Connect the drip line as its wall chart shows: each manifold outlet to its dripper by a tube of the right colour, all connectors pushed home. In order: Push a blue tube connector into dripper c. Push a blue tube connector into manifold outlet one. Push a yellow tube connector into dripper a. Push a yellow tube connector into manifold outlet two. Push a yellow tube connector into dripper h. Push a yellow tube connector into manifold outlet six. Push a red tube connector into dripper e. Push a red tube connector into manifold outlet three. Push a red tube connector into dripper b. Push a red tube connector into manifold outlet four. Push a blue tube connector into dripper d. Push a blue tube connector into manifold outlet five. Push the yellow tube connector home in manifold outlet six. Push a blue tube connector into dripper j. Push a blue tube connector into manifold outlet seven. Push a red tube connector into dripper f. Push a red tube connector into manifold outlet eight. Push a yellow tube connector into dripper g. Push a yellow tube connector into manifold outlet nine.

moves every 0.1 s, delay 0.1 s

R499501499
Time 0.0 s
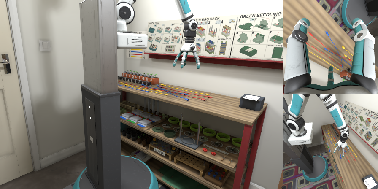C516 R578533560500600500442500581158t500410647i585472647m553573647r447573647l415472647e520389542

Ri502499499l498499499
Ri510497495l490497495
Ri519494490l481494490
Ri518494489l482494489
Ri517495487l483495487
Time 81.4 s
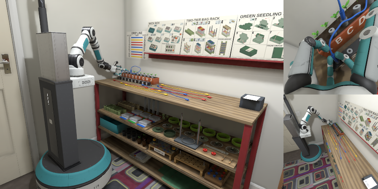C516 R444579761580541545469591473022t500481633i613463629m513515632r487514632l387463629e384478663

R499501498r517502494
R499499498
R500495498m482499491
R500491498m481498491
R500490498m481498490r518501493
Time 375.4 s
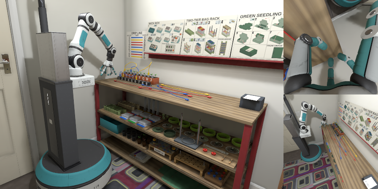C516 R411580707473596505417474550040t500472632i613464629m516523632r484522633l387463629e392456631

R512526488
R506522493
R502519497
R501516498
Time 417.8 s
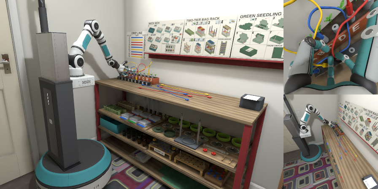C516 R462578744563554556460584464021t500483632i614463628m511515632r489515633l387463629e396466647

R500508497t500503498i499500501m497498499r503497498l501500501
R500509497t500508494i497501503m494496496r506495495l506502505
R499510498t500509494i494502505m494496496r507496495
R499511498t500506496i492503506m494499498r505498498l506502505
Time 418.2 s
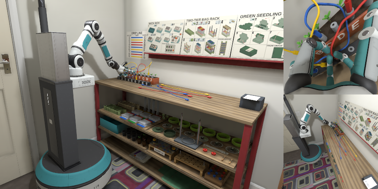C516 R461580743563554556460584464008t500488629i610464632m510508629r491507628l390464632e396467648

R500511498t500503499i494502505m495501500r503501501l506502505
R500512498t500502500i494502505m495503502l506502505
R500512498t500501500i494502504m496504502r502504503l506502504
R500512498t500501500i496501503m496506503r502506504l506502504
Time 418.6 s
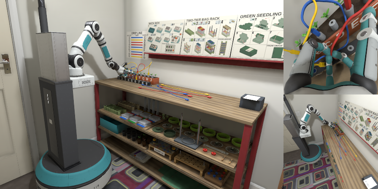C516 R461582743563554556460584464004t500489629i602467638m511503627r492503626l397467638e397468649

Rt500501501i498501501m496506504r501506505l506502504
Rt500500501i499501501m497507505r501507506l506502504
Rt500500501i501500499l503501502
Ri502499498m497508505l499500499
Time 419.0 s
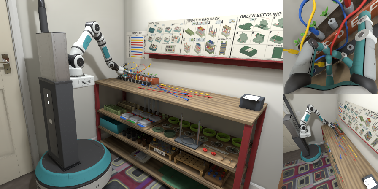C516 R461583743563554556460584464005t500488631i599468641m511503627r492502626l404469642e397469649

Rt500500501i504498497m499507505r500508506l496499497
R501506499t500496501i506498496m501509505r498511506l493498495
R501504499t500489501i509497493m505515506r495515506l488496492
R501501498t500485501i508498494m506516505r490517506l486495490
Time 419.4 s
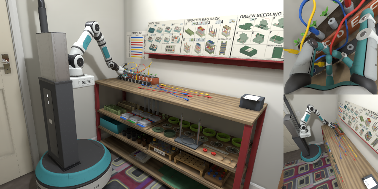C516 R461583743563554556460584464008t500486632i605466636m512504627r492504627l400468639e397468649

R501498498t500488500i504499496m506517505r491517505
R502495499i504499496m503515503r494514503
R500496498i504499496m501507501r496512503l497499497
R500497498t500499500i503499497r498509502
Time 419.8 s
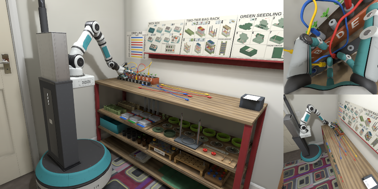C516 R461581743563554556460584464040t500472632i610464631m517523632r483521632l389464631e396467648

R499497498r499507502
R498497496
R496496493r501498500
R492495489r501496499
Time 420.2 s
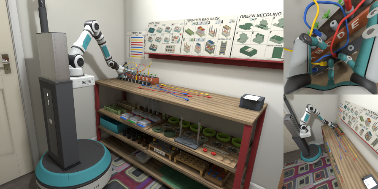C516 R460580743563554556460584464046t500471633i613464629m517524633r482528634l388464630e395466647

R488493486r501495499
R483491480
R478489474m500499500
R474487469
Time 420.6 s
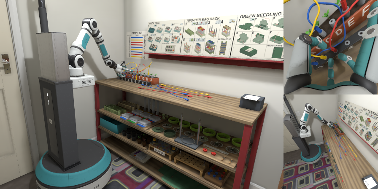C516 R453576736563554556460584464043t500471633i613464629m517524633r483524633l388464630e390460640

R472486465500501501500
R473484463500502501500
R478482462499504502500
R492482459499510506500
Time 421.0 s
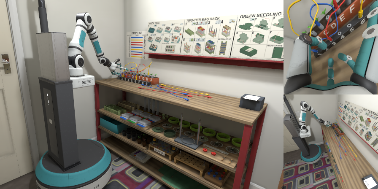C516 R441569722564554555458584465042t500471633i613464629m517523633r483523633l388464630e382452625

R507482457499516509500
R524485456499521511500
R535489455499524512500t500501500l499500499
R542492457499525513500m499500500r501499500l498500498
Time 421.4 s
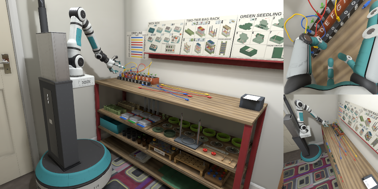C516 R445562703567564538440577477042t500471633i613464629m517523633r483523633l388464630e378448610

R544495458500526512500
R545498460500526512500
R544500462499526513500l497499497
R543502463499525514500
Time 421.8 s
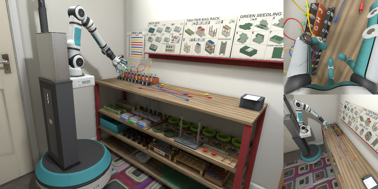C516 R461560686565574516425566500040t500472633i613464629m517523632r484522633l389464631e380448608

R542503465499524514500
R540505468500523515500l498499498
R538507470501522517500
R535509472502521519500
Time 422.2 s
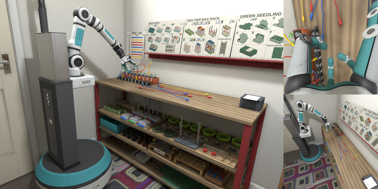C516 R480562669546589494417545533040t500472633i613464629m516523632r484522633l388464630e392451614

R531511475504519520500
R525514480506515520500
R520515484507512519500
R513513489506508515500
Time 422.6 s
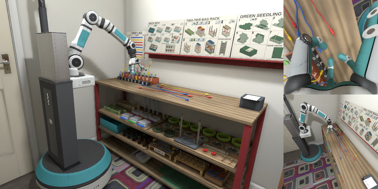C516 R491567659515599493419517557040t500472633i613464629m516523632r484522633l387463629e409457616

R507510494504505510500
R502505497
R501502498501501501500
hold
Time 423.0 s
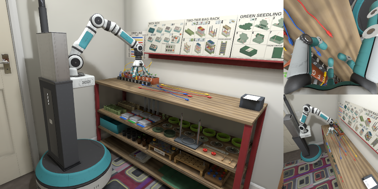C516 R493571657503600497422504562040t500472633i613464629m516523632r484522633l387463629e414459617

hold
R504507496500496500500
R508515494500491500500
R514526490501485501500
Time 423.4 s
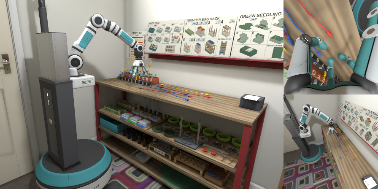C516 R495573656502600498420503559040t500472633i613464629m516523632r484522633l387463629e416461617

R518534488501480502500
R519537487501480501500l501500500
R516537488501481501500
R512532491501487500500l499500499
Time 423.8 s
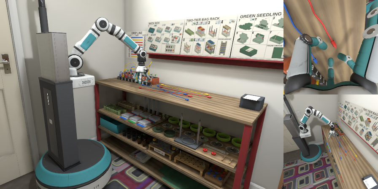C516 R502587652500600499406501535040t500472633i613464629m516523632r484522633l388464630e426468618

R507526494501493500500l498499498
R503519497l498499498
R501514498500499500500l497499497
R500508499
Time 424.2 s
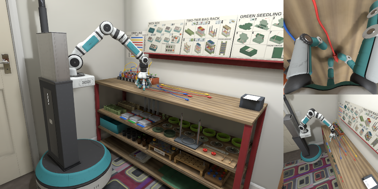C516 R504597650500600500403500525040t500472633i613464629m516523632r484522633l390464631e431473619

R500504499t500502500m499499500r501499500
Rt500505500m497496500r503496500
hold
Rt500504500m498496500r503496500
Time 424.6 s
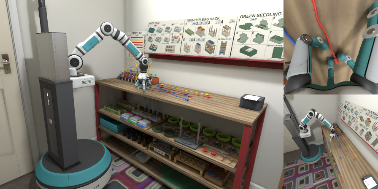C516 R504598650500600500403500525034t500475632i613464629m515521632r485520632l389464631e431473619

Rt500503500m501501500r503496500
Rt500503500l498500498
Rt500499500m499500500r501500500
Rt500504497i498501502m495495497r503497497l500500499
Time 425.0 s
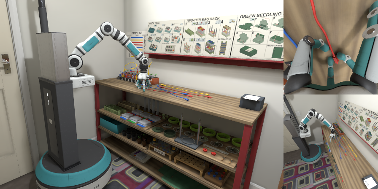C516 R504598650500600500403500525029t500479632i613464629m516520632r487517632l389464631e431473619

Rt500509493i496501504m492491494r506493494l502500502
Rt500513491i494502505m490489492r508490492l505501504
Rt500509494i494502505m491490493r509491493l507502505
Rt500504499i494502505m492493495r508495496l507502506
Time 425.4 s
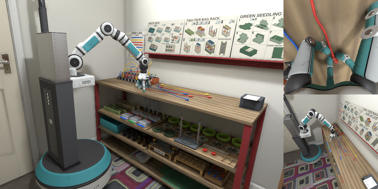C516 R504598650500600500403500525017t500487626i610464631m514514629r487511629l390464632e431473619

Rt500501502i494502505m492496497r507498498
Rt500490510i505498496m498503504r499507506l496499497
R500501499500500500500t500488510r499508506l493497493
Rt500488508i505498495m498504503r499509506l492497492
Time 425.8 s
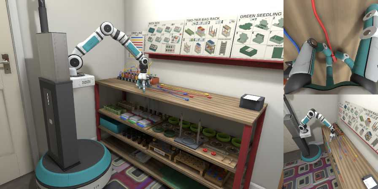C516 R504598650500600500403500525016t500486630i611464631m514512631r488509630l391465633e431473619

Rt500492504i501499498m497504502r500509504l497499497
Ri501500499m496504502r501508504
Ri501500499m496504502r503507503
Rt500498501m495504501r504506502
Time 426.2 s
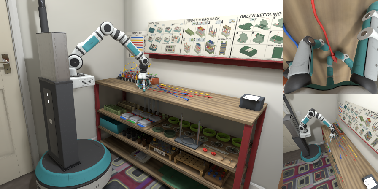C516 R505597650501600500403501525026t500478635i610464631m513514633r486515634l386463628e431473619

Rt500500501i503499497r505506501
Rt500501500m495503500r505505501l501500501
Rt500502499m494503499r506504500
Rt500502499
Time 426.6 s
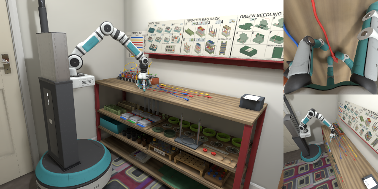C516 R505597650500600500403500525027t500478635i611464631m513516633r486517634l387463629e431473619

Rt500502499m493502500r507503500
Rt500502499m493502500
Rt500503498r507502499
Rm492502499r508502499
Rr508502498
Rt500502498r509501498
Rm491501499
hold
Rm490501498r510500497
Rt500501500
Rr511500497
Rm489501498
R499503498500500502500
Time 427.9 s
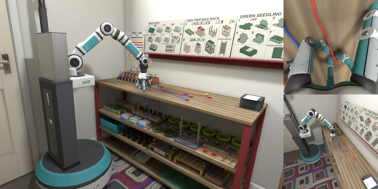C516 R505597650500600500403500525023t500482632i611464631m513515633r487516634l387463629e431473619

R499503498501500504500m489501497r512499496
R499502499502500507500
R500501499502500510500m488501496
R501498498502500511500r512499495
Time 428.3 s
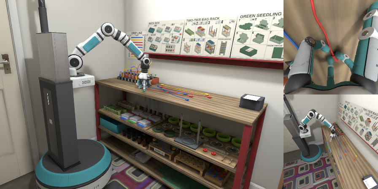C516 R504597650490600503404490524023t500482632i611464631m513517634r488516634l387463629e434476618

R501493498502501511500t500499500m488499495
R501486499502501509500
R502481499502500507500m487498494
R501478499502500506500r512499494
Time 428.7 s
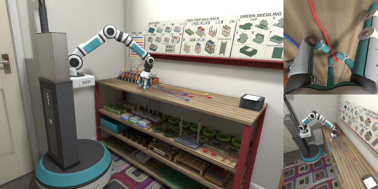C516 R504591650477597506406477524024t500482632i611464630m513517634r488516634l387463629e437479617

R501478498501500505500t500500501r513498494
R501482498501500504500m487497493
R501488499m486497493
R501494499m486497492
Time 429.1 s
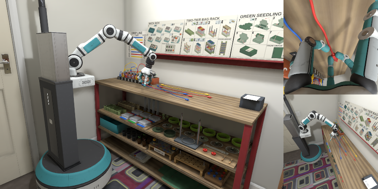C516 R505583650472596507407471524023t500482633i612464630m513517634r488516633l387463629e437478616

Rr513498493
Rt500499500m486496492
Rr514498493
Rm485496491
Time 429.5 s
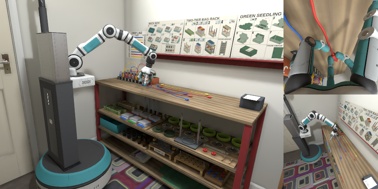C516 R505583650472596507407471524023t500481633i612464630m513516634r488515633l387463629e437478616

hold
R497499500500499500500r514498493
R491496503499498500500m484496491
R481491508498497499500m484495490
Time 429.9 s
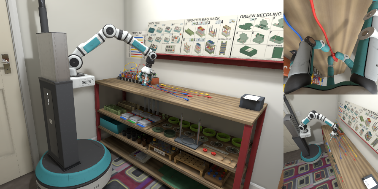C516 R503582651472596506407471523023t500481633i612464630m513516634r488515633l387463629e435476616

R470487514497495498500
R462483518496492496500m484495489r515498492
R459481519495491494500t500500499
R458480519496491493500m483495489
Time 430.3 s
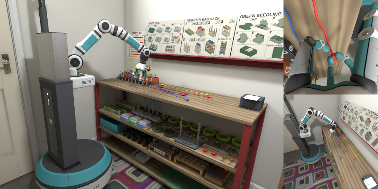C516 R488575658478597497404478515023t500481633i612464630m513516633r488515633l387463629e422466619

R458479520497490492500
R459478520497489491500t500501500m483495489r516498493
R459476520498488489500
R460475520500488488500m482495489
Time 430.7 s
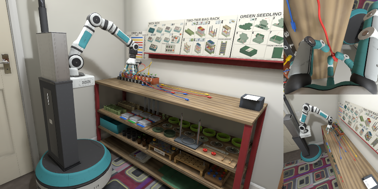C516 R470565668493599490400493499023t500481632i612464630m513516633r488515633l387463629e403455619

R461474521501488487500
R463473521503487486500t500501500m482494488r516499492
R464471521505487485500r517499492
R465470520506487485500
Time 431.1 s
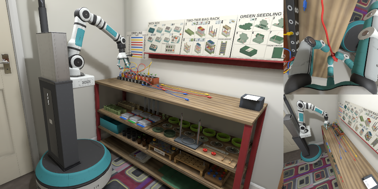C516 R454553678517598495403516480023t500482633i612464630m513516633r488515633l387463629e384448610

R467469521508487485500m481494488
R470467521510488485500
R472466521511488486500m481494487
R473465522512488486500r518499492
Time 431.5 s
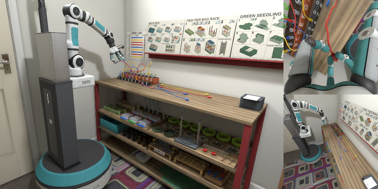C516 R442538689539591512415541467023t500482633i612464630m512516633r488515633l387463629e372447595

R475464522513488487500m480494487
R477464522514489488500
R480464524514490488500
R482464525514490488500m480493486
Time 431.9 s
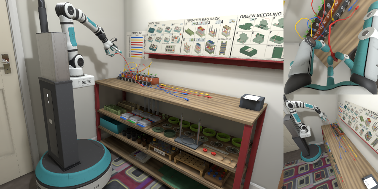C516 R432521701553577536432564464022t500482633i612464630m512516633r488515633l387463629e367448583

R483464526514490489500
R486466529514491490500m479493486r519499492
R491470533512492490500t500499500
R498481536510493490500r519499491
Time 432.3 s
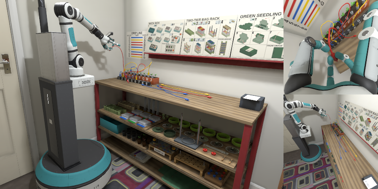C516 R426506715558559557448580470023t500482633i612464630m512516633r488515633l387463629e368448580

R505495537506495490500m479493485
R513511535503497491500r520499491
R518525532500498491500t500501500m478493485
R522533528498499492500
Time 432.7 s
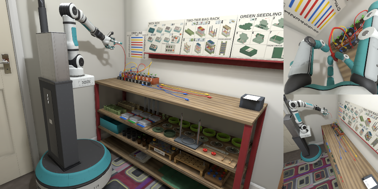C516 R431509732562548562462588470023t500481633i612464630m512516633r488515633l387463629e372447595

R524538525496501492500m478493484
R525539523496501492500
R524540523497501492500r521500490
R524539523498501492500
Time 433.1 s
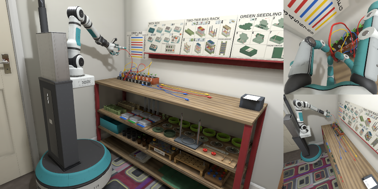C516 R441525743568545559471589465023t500482633i612464630m512516633r488515633l387463629e378449616

R525539524499501491500m477492483
R525539524500500490500
R525539524501499489500
R525538524503498489500
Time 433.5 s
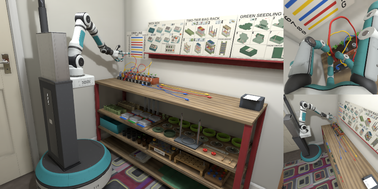C516 R452541755573535558484592464023t500482633i612464630m512516633r488515633l387463629e384457637

R525537523505497489500r522500490
R522534520506497490500m476492482
R518530516506497491500r522500489
R514522510505498494500
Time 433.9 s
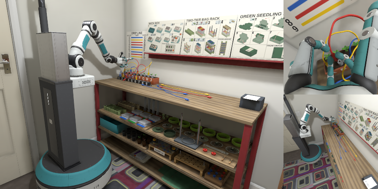C516 R461555765574521564499595470023t500482633i612464630m512516633r488515633l387463629e392470653

R509513504
R505506500501499499500
Rt500499500m476492481r523500489
hold
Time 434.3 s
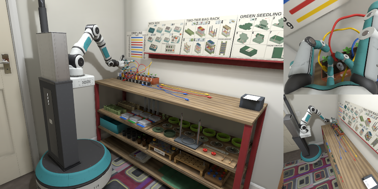C516 R463559766574517565502596472023t500482633i612464630m512516633r488515633l387463629e394474656

Rm475491481
hold
Rm475491480r523500488
hold
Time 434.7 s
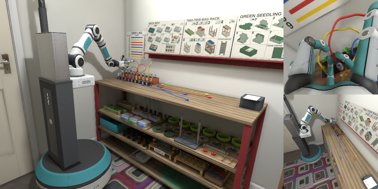C516 R463559766574517565502596472023t500481632i612464630m512515633r488515633l387463629e394474656

Rr524500488
hold
hold
Rm474491479
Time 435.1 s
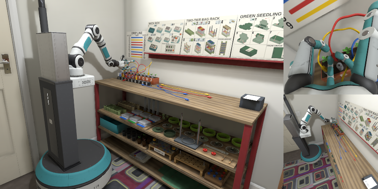C516 R463559766574517565502596472023t500481632i612464630m512515633r488515633l387463629e394474656

hold
Rt500501500r525500488
hold
hold
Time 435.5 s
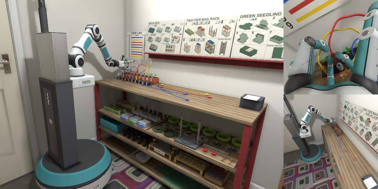C516 R463559766574517565502596472022t500482632i612464630m512516633r488515633l387463629e394474656

Rm474491478
Rr525500487
Rt500499500m473491478
Rr526500487
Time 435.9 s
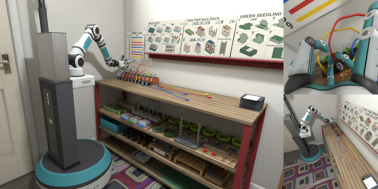C516 R463559766574517565502596472022t500482632i612464630m512516633r488515633l387463629e394474656

hold
Rt500500501m473491477
hold
hold
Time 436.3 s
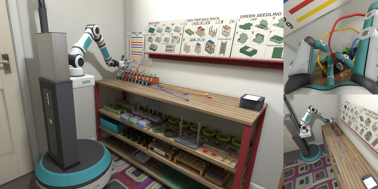C516 R463559766574517565502596472023t500481633i612464630m512516633r488515633l387463629e394474656

hold
R500505498m473491476r527500486
R499510498
R498512498m472491476
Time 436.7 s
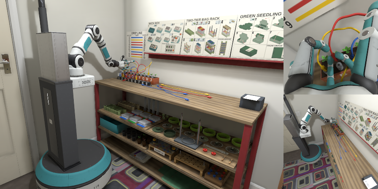C516 R463561766574518565502596472023t500482633i612464630m512515633r488515633l387463629e394475657

R498511498
R499508498r528500486
R500506498
R500505498m472490475
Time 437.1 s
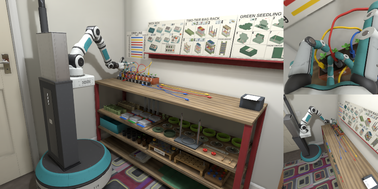C516 R462564766574517565502596472022t500482633i612464630m512515633r488515633l387463629e395477659

R500504498
R500503498r528500485
hold
hold
